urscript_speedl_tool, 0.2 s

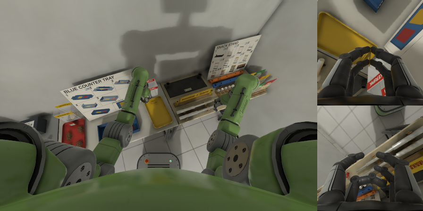R 398 660 331, -1 100 0, -96 -1 26, 26, tips 18 -21 146, 18 22 146, -18 17 145, -18 22 97. L -98 694 420, 0 100 2, -82 -1 57, 0, tips 19 7 146, 18 -7 146, -18 -8 146, -18 5 147. Base. Head 0 62. Camera 820, 0 88 47, 100 0 0

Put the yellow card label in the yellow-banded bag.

speedl(in_tool([0.000, 0.003, -0.001, 0.00, 0.00, 0.00]), a=5) # right
rq_move(201) # right
set_thumb([0.000, 0.000, 0.000]) # right
set_index([0.000, 0.000, 0.000]) # right
set_middle([0.000, 0.000, 0.000]) # right
set_ring([0.000, 0.000, 0.000]) # right
speedl(in_tool([0.233, 0.188, -0.031, 0.01, 0.01, -1.21]), a=5) # left
rq_move(255) # left
set_thumb([0.000, 0.000, 0.000]) # left
set_index([0.000, -0.003, 0.005]) # left
set_middle([0.000, 0.000, 0.000]) # left
set_ring([0.000, 0.000, 0.000]) # left
set_base([0.000, 0.000, 0.00])
set_head([0.00, 0.00])
